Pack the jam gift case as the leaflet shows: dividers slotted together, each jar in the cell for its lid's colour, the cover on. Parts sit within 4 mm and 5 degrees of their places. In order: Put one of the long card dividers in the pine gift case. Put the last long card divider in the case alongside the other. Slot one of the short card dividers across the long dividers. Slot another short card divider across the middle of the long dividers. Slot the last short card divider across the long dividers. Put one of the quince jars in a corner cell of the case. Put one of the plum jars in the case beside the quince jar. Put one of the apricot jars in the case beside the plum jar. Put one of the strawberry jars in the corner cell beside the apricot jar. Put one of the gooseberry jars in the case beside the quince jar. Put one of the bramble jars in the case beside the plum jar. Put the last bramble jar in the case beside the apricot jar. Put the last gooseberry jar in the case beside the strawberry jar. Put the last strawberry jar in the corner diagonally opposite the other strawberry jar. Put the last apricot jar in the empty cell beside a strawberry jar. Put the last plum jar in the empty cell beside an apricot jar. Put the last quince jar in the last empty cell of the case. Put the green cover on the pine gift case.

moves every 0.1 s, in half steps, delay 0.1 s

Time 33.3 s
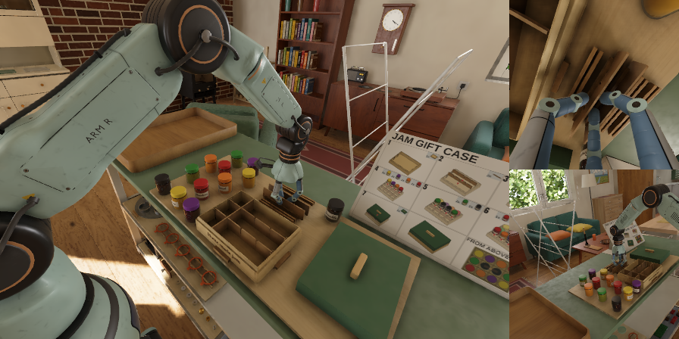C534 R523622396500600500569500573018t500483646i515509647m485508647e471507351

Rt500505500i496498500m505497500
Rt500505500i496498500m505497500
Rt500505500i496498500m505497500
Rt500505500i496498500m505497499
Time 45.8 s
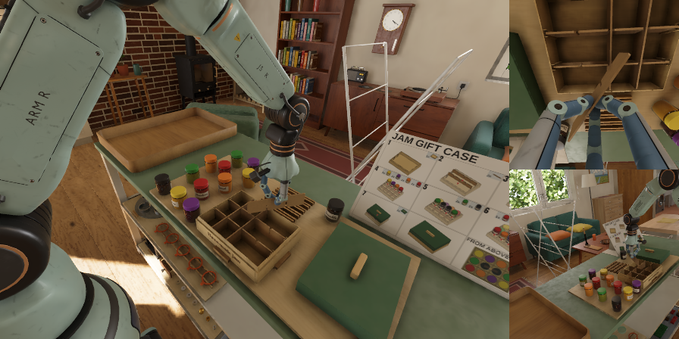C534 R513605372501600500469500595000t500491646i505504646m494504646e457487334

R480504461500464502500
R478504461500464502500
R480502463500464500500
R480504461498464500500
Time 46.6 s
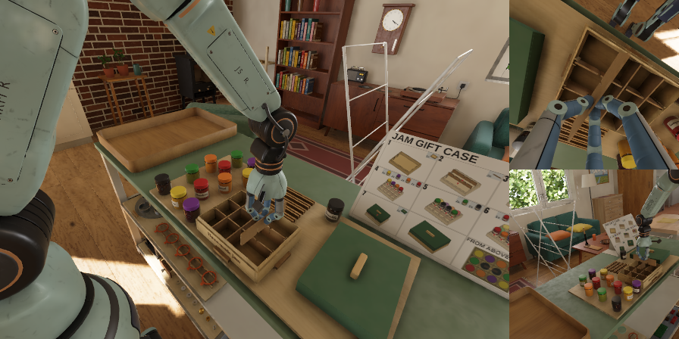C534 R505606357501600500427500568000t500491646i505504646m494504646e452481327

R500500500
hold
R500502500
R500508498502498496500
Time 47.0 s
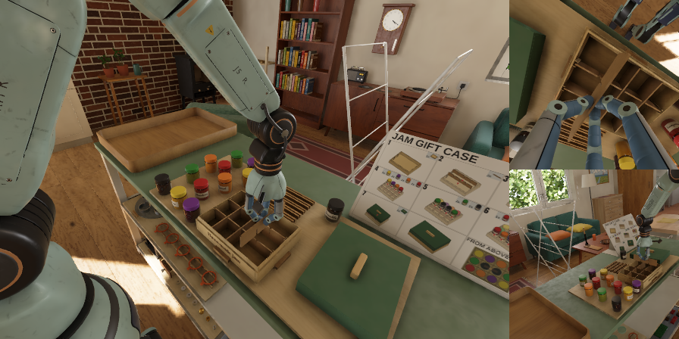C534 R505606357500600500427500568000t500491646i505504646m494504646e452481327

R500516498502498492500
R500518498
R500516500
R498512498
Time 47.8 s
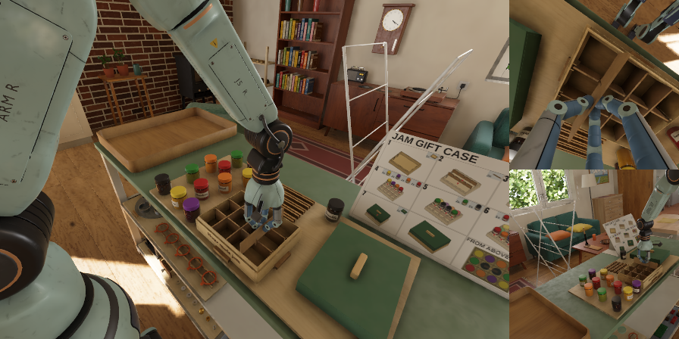C534 R505612356501600499426501568000t500491646i505504646m494504646e454483329

hold
hold
R500504500
R500510500
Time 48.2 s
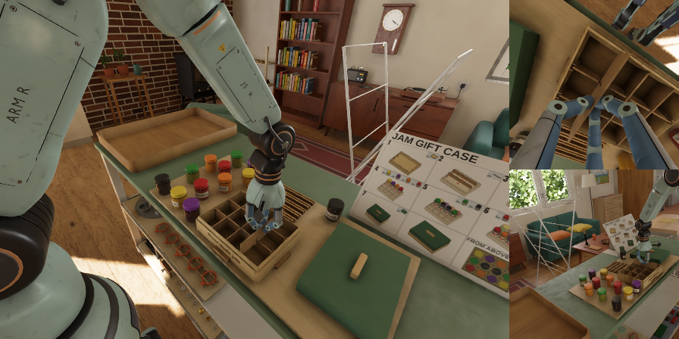C534 R505613357500600497426502568000t500491646i505504646m494504646e456485330

R500522500
R500532500
R500532500
R500526500
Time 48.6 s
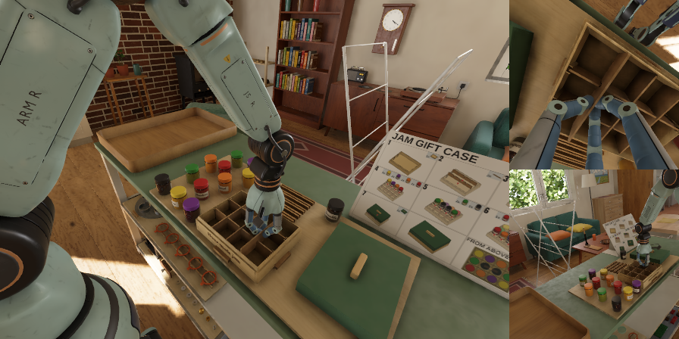C534 R505619357499600497426502568000t500491646i505504646m494504646e460488333

R500514500
hold
hold
Rt500512493i486491490m515491490
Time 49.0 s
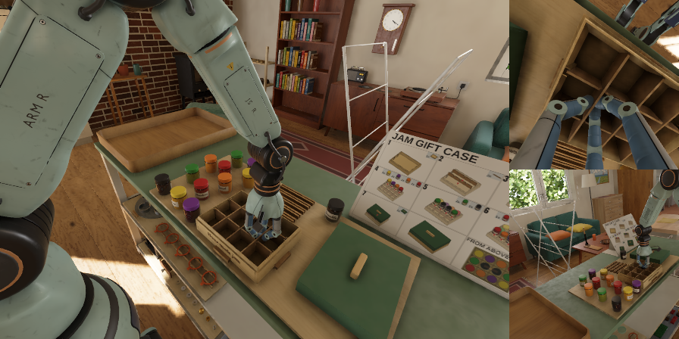C534 R505621357500600497426502568000t500491646i505504646m495504646e461488333

Rt500499500i499500500m501500500
Rt500498500i502501500m498501500
Rt500497500i503502500m496502500
Rt500493500i509504500m491504500
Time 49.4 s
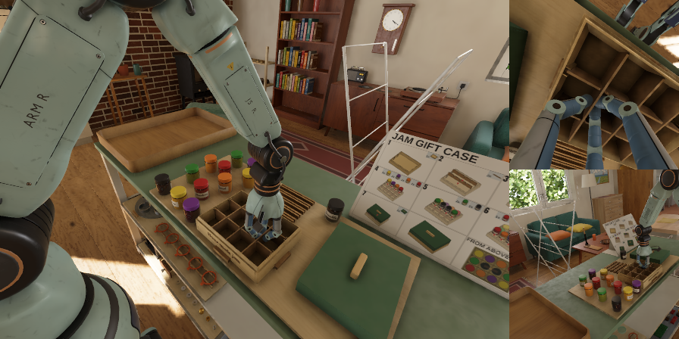C534 R505621357500600497426502568002t500488646i506505646m494505646e461488333

R500498500t500492500i511505500m489505500
R500482500t500495500i513505501m487505501
R500466500t500499500i514505502m486505503
R500450500i506502501m494502502
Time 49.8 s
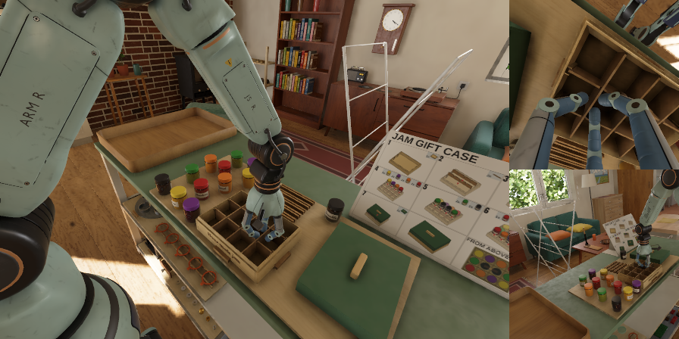C534 R505618357500600497426502568020t500481646i515509646m485509645e460487332

R500444500i499500501m501499501
R500464500i496498500
hold
R502500500i498499500m502499500
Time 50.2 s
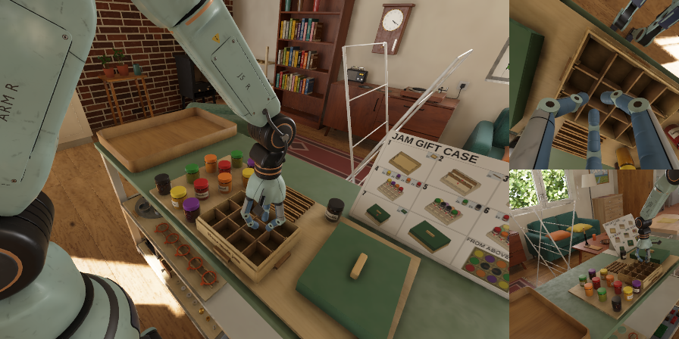C534 R505609356500600497426502568021t500482647i516509646m483509647e454483329

hold
R498500506500498500500t500494500i505503500m495503500
R494500538500492500500t500482500i516509500m484509500
R490500574500484500500t500476500i522512500m478513500
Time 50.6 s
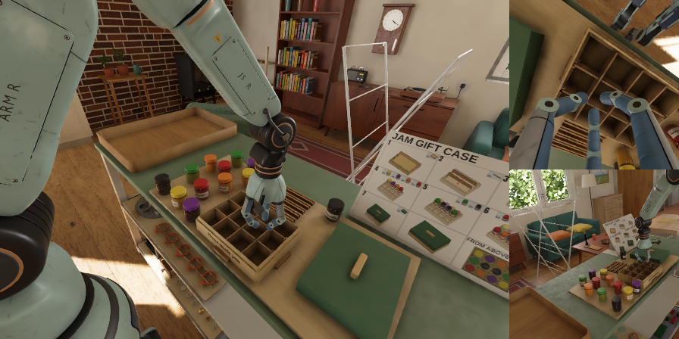C534 R505609360500600497425502566032t500475647i521512647m479512647e454484330

R484500597500478500500t500481500
R482500607502476500500i510506500
R482500611504476500500
R484500611504476502500
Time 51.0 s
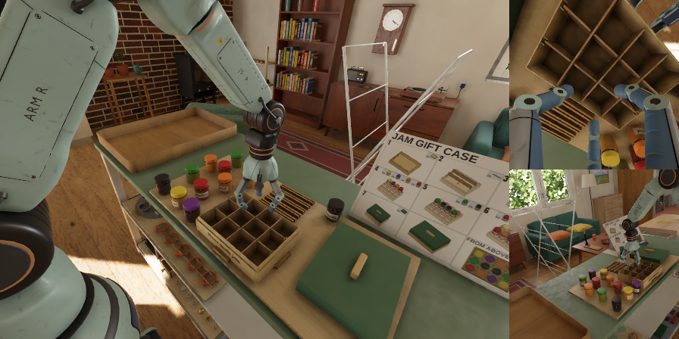C534 R502609379500600497416502553070t500456647i537521647m462522647e454486337

R484500609502478502500
R482500611502476500500
R482500611504476500500
R484500607504476500500
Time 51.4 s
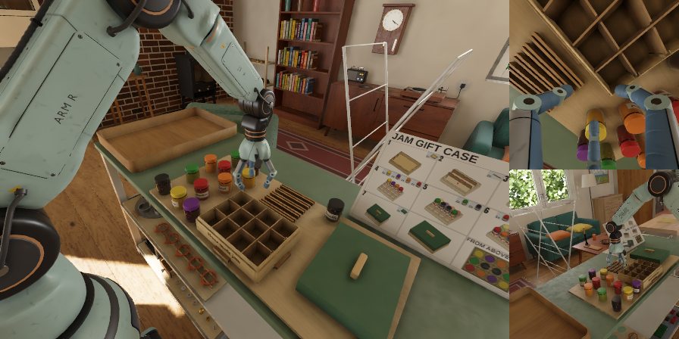C534 R497609407500600498406500535072t500456647i538522647m462522647e454495352

R484500599504478500500
R487500585502482500500
R491500552502490500500
hold
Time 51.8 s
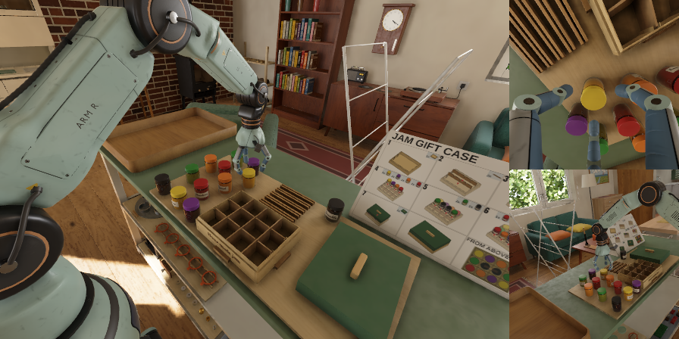C534 R494609424500600499403500523072t500456647i538522647m462522647e454502360

hold
hold
hold
hold
R502522498t500512500i490494500m511494500
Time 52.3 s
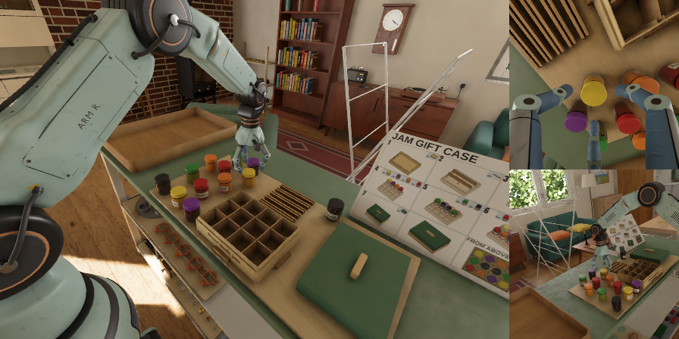C534 R494609425500600500403500523072t500456647i538522647m462522647e454503361

R502542498
R502544500t500512500i489494500m511494500
R500532500t500503499i496498499m504498499
R500516498t500511496i487492495m514492495
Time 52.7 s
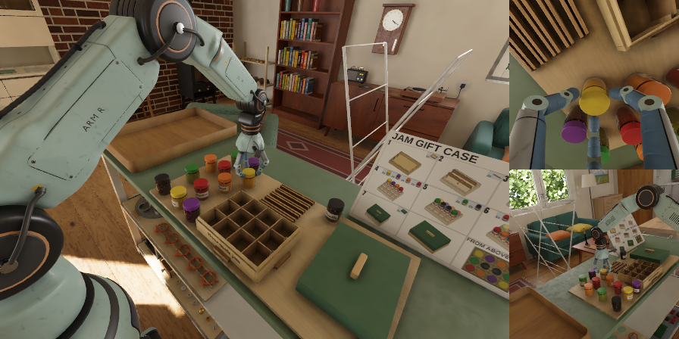C534 R494616424500600500403500523047t500469647i528516647m472516647e456507363

R500504498t500503499i496498499m504497499
Rt500511497i486492495m514492495
Rt500520493i475486488m525486488
R500496500t500524489i470483483m530483482
R500470500t500523490i472484484m528484484
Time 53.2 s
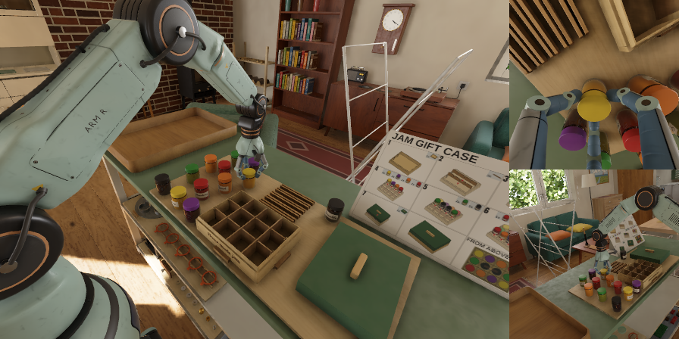C534 R494618424500600500403500523040t500472646i525514646m476514646e456506363

R500438500t500521491i474485486m526484485
R500410500500504500500t500520491m525485486
R498398492500508500500t500519492i476485487m525485487
R493422455500514500500i476486488m524486487
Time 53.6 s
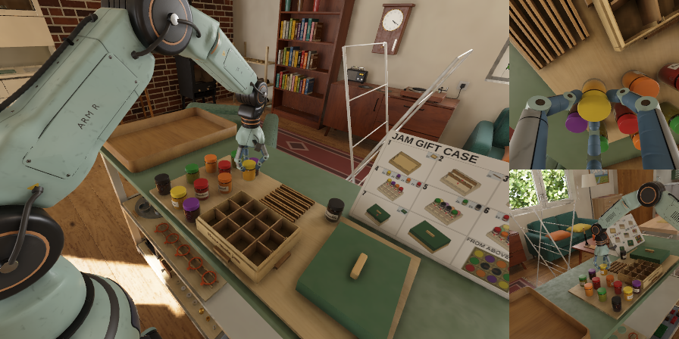C534 R494606424500600500403500524040t500472646i524514646m476514646e454501360

R489454417500518500500
R486482395500520500500
R484498391498522500500t500518492i477486488m523486488
R484506399498520502500
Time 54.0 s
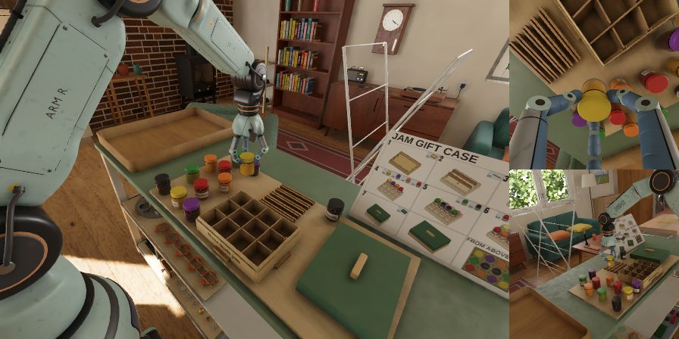C534 R492594406500600501407500538040t500472646i524514646m476514646e447486343

R487506413498516502500
R493504450498510500500
hold
R500500500
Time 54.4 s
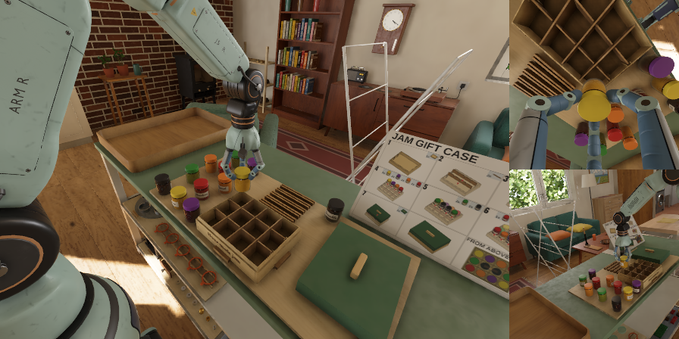C534 R490595391500600501412500547040t500472646i525514646m476514646e444482337

hold
R500502500
R500522500500500502500
R500542500
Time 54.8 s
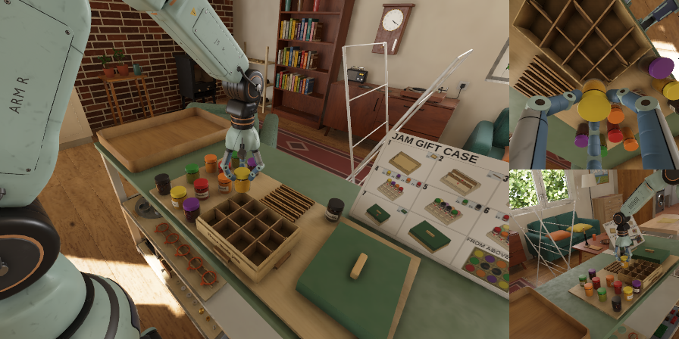C534 R490596391500600500412500547040t500472646i525514646m476514646e445482337

R500550502
R498550502
R498552500500500500500
R500550498
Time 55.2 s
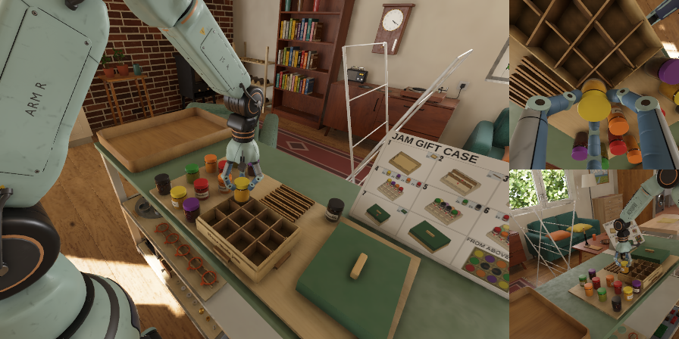C534 R489608391499600500412499547040t500472646i525514646m476514646e450487343

R500540498
R500528500
R500514500
hold
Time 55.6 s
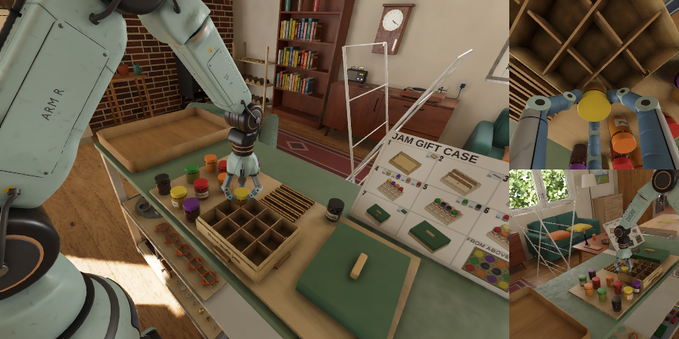C534 R490615391499600500412499547040t500472646i525514646m476514646e452490345

hold
Rt500515495i482489492m519489492
Rt500505499i493496498m507496498
Rt500499500i501500500m499500500
R500496500t500497500i503501500m497501500
R500478502t500495500i504502500m496502500
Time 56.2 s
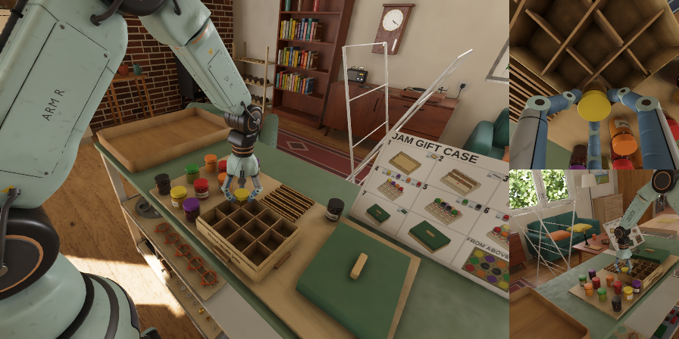C534 R490615391499600500412499547045t500470646i527515646m474515646e452490345

R502458508t500486500i512507500m487507500
R508460543m489507500
R513474579t500492500i508505500m492505500
R516490599
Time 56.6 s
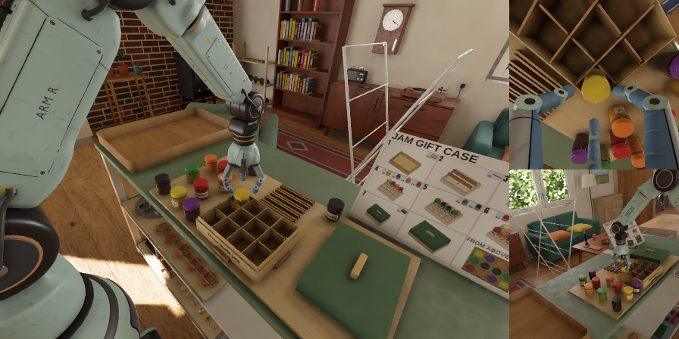C534 R491608397499600500412499547068t500457646i536521646m464521646e450488345

R518500601
R516504599
R516504601
R518504601502500498500
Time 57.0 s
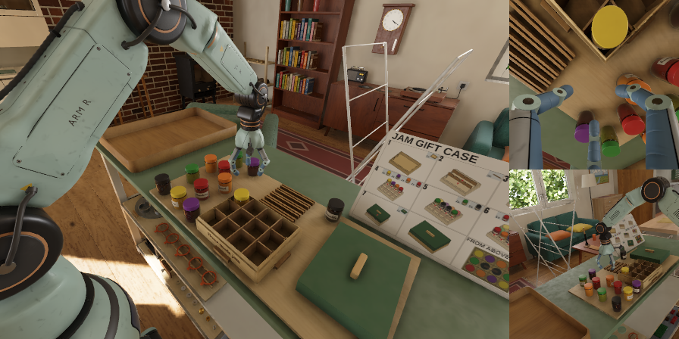C534 R495608422499600499412500547071t500457646i538522646m462522646e455502360

R516506599
R515506591
R513504579
R509502547
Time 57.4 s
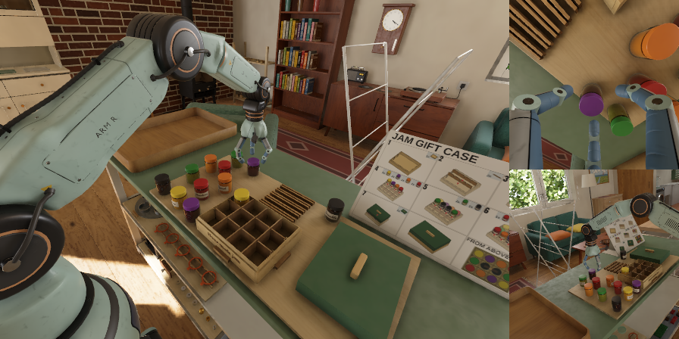C534 R498609442499600499412500547071t500457646i538522646m462522646e457518371

hold
hold
hold
R500522500t500505500i495497500m505497500
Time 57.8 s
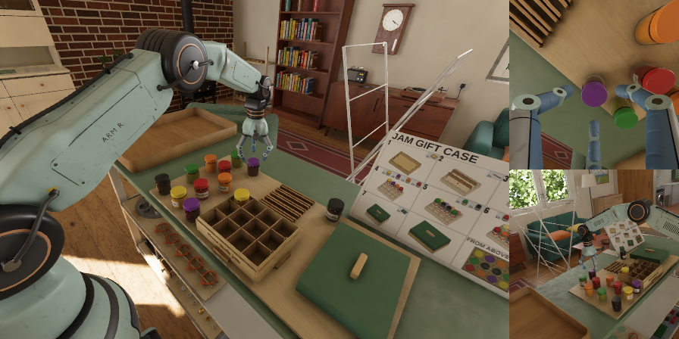C534 R498609444500600500412500547071t500457646i538522646m462522646e457520372

R498542498t500511500i490494500m510494500
R498542498t500511500i490494500m510494500
R500528500t500511500i490494500m510494500
R500516500t500502499i497498499m504498499
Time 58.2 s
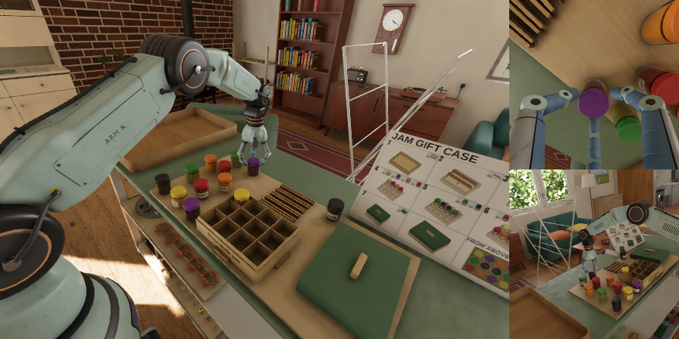C534 R498616444500600500412500547050t500467646i529517646m471517647e458522373

Rt500510497i487493495m513492495
Rt500519493i477487489m523486489
Rt500524490i472484485m529483484
R500496500
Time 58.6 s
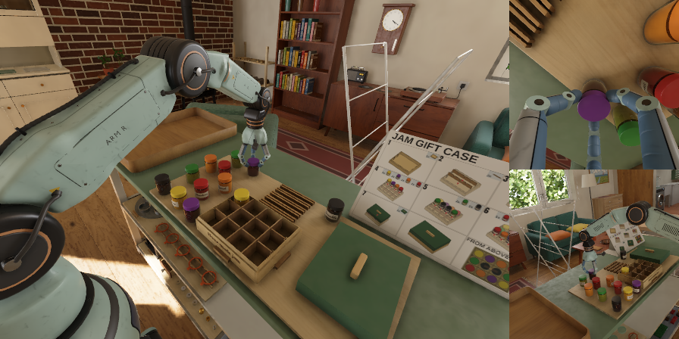C534 R498617444500600500412500547040t500472645i524514645m475514645e458523373

R500474500
R500448500
R500422500
R500406494
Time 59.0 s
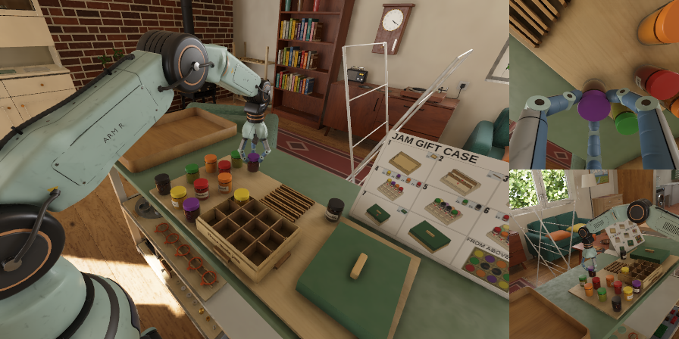C534 R498607443500600500412500547040t500472645i524514645m476514645e457518372

R500414468
R502438438
R503466416
R504490402
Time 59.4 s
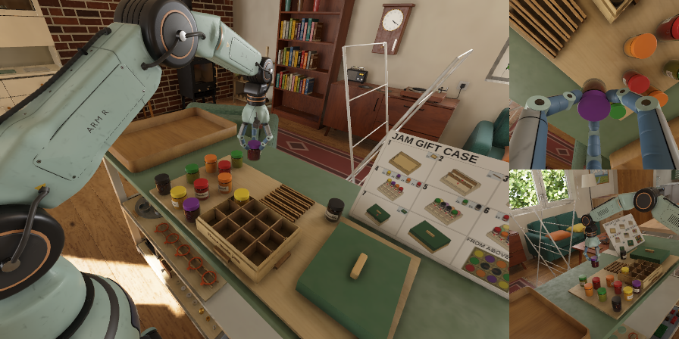C534 R498594432500600501412500547040t500472645i524514645m476514645e455504361

R502502398
R502502396
R502502396
R502502396
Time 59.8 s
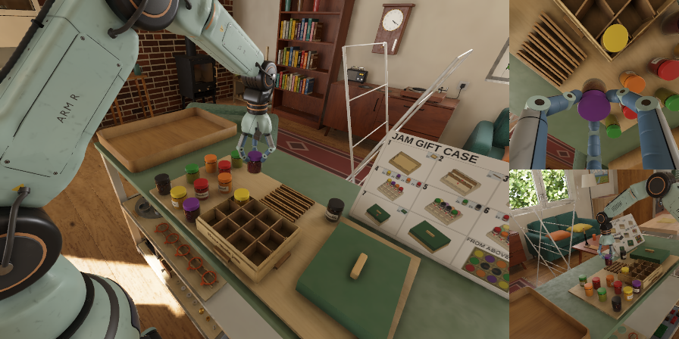C534 R499594409500600501412500547040t500472645i524514645m476514645e452491348

R502502396
R502502398
R501502406
R500500424
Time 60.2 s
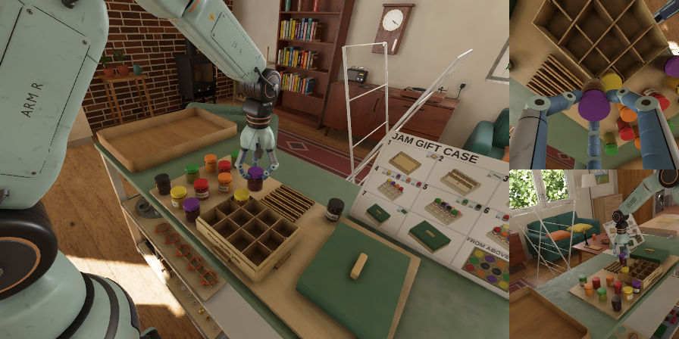C534 R500595389500600501412500547040t500472645i524514645m476514645e449485339

R501500456
R501500486
hold
R500500500
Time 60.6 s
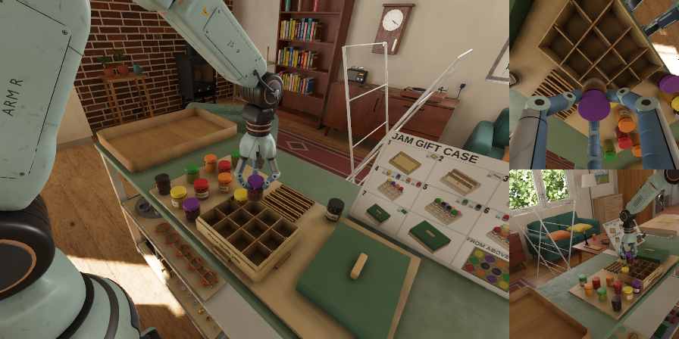C534 R500595381500600500412500547040t500472645i524514645m476514645e448482334

R500502500
R500520500
R500542500
R500552500498500498500
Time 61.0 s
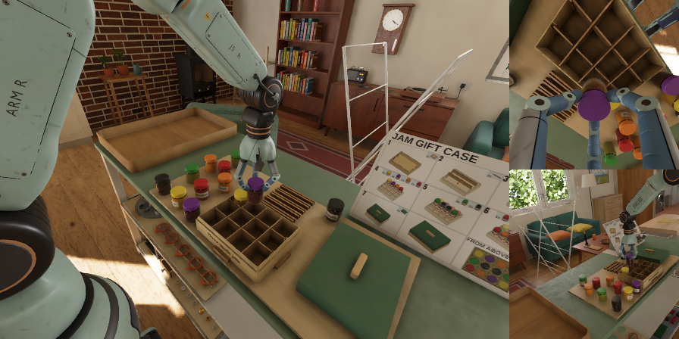C534 R500600381500600500412500547040t500472645i524514645m476514645e450484335

R500552500
R500550500
R500550498
R500540500i474483485m527484485
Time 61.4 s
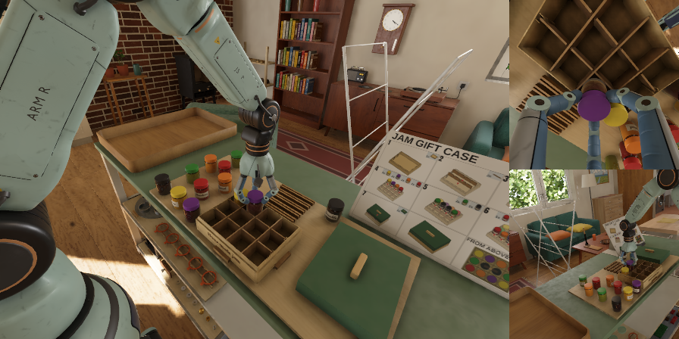C534 R500612381501600499412501547040t500472645i524514645m476514645e454488340

R498528500
R498514500
hold
hold
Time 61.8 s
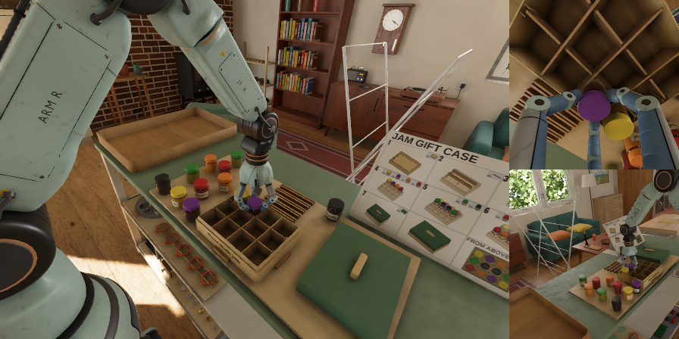C534 R500616381501600499412501547040t500472645i525513645m476514645e456490341

Rt500517493i479488490m521488490
Rt500506498i493496497m507496497
Rt500499500i501500500m499500500
R500496500t500497500i502501500m497501500
R500476502t500495500i504502500m496502500
R493456510t500486500i512507500m488507500
R472460536t500488501i511507501m489507501
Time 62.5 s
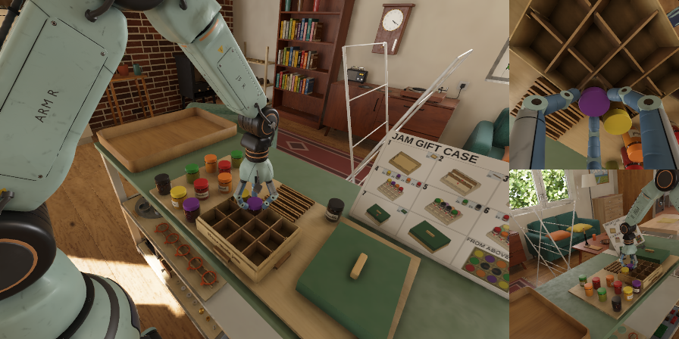C534 R499611382501600499412501547054t500464646i530516645m470517646e453487340

R450478565i508505501m492505501
R439494581
R437502582502500502500
R437504582
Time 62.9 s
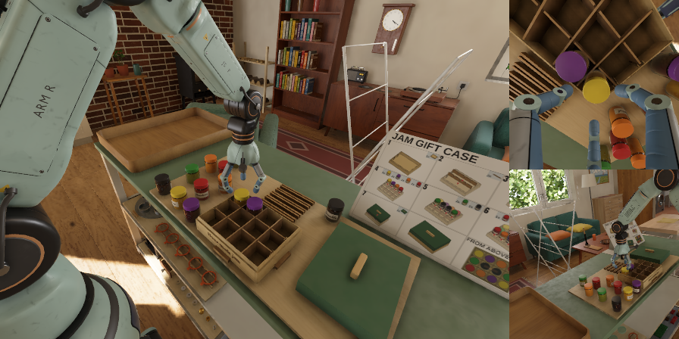C534 R487608398501600499412501547071t500456647i538521646m463522647e448488346

R439504581i500501500
R444504575
R452502565
R472502536
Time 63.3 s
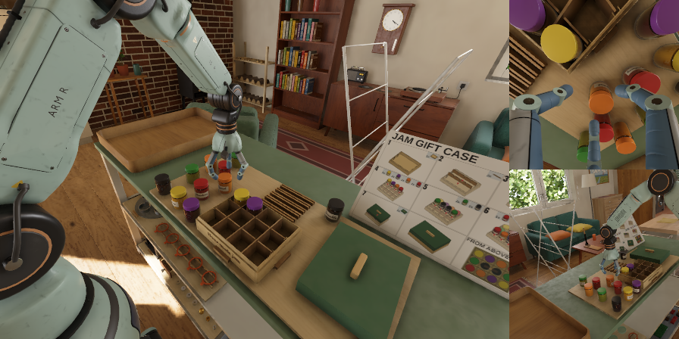C534 R474609414500600499412501547071t500456647i538522646m462522647e444492354

R491502512
hold
hold
R500522500t500506500i495497500m505497500
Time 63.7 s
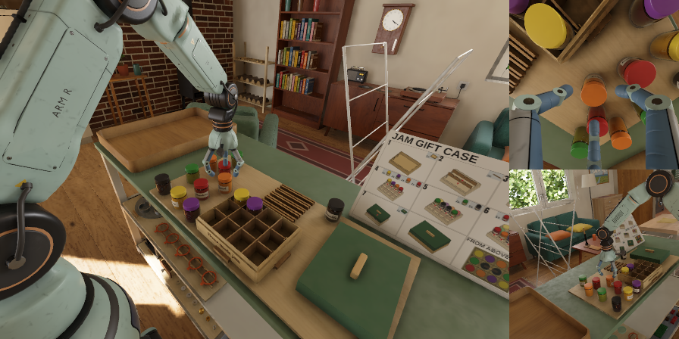C534 R473609416500600500412500547071t500456647i538522646m462522647e444492355

R500542498t500512500i490494500m510494500
R502542498t500512500i490494500m510494500
R502532498t500512500i490494500m511494500
R500518500t500504499i496498499m505497499
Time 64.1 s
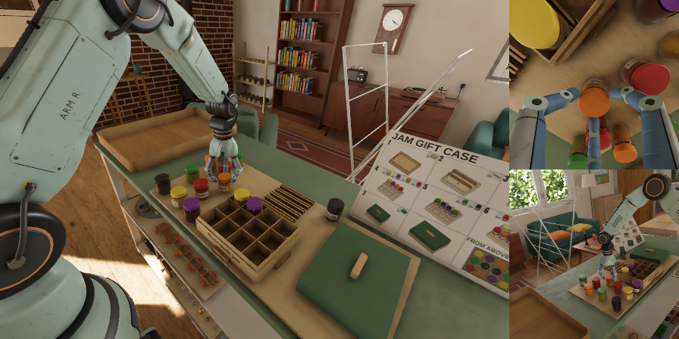C534 R474616416500600500412500547049t500468647i529517646m471517647e446495357

Rt500511496i486492495m514492494
Rt500518492i477487489m523487488
Rt500522491i473485487m526485486
R500494500t500523490i473485485m527484485
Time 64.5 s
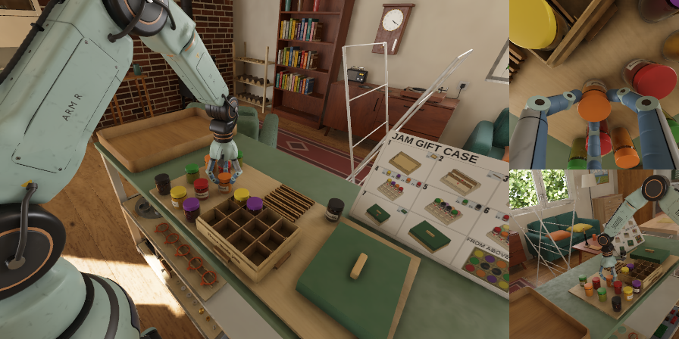C534 R473618416500600500412500547040t500472646i525514646m476514646e446496358

R500470500
R500440500t500521491i474485486m526485486
R500412500i475485486
R504400494
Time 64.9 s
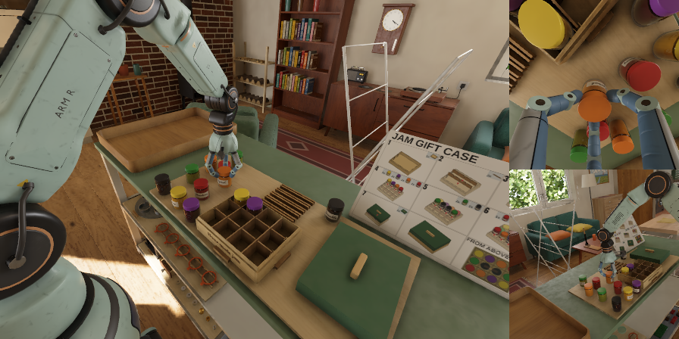C534 R473609416500600500412500547040t500472646i525515645m475514646e445493355

R528418468t500520492i476485487m525485487
R552448439
R565476422
R571494416
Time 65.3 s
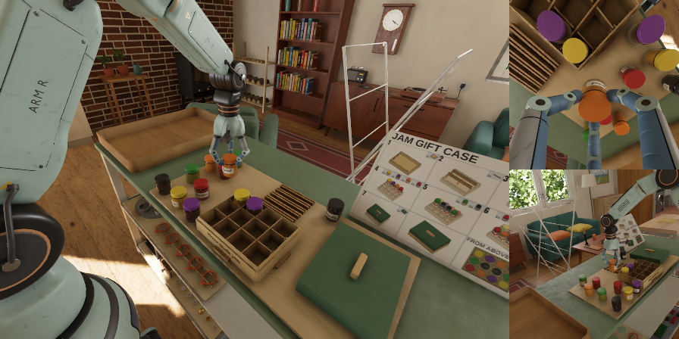C534 R481594407500600501412500547040t500472646i525514645m476514646e443485345

R571504414t500520492i476486488m524486488
R571504414t500519492
R571504414
R569504416
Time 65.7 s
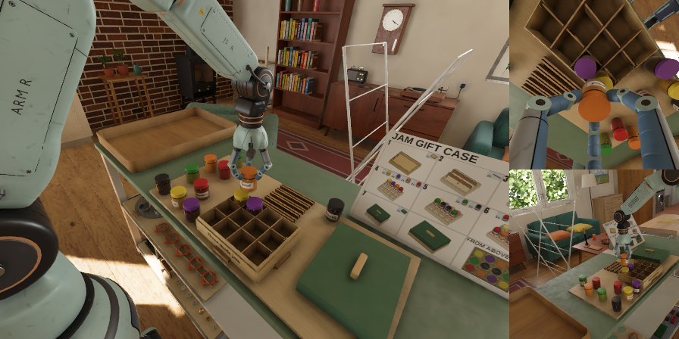C534 R497594388500600501412499547040t500472646i525514646m476514646e447483337

R563504421m523486488
R556502431
R532502460
hold
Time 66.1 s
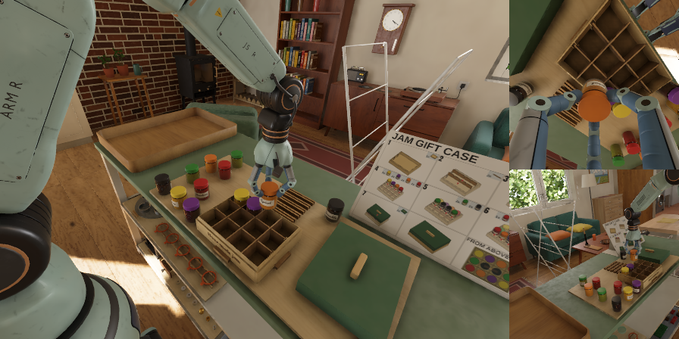C534 R510595371500600501412499547040t500472646i525514646m475514646e452483331

hold
R500498502
R500502500
R500522500
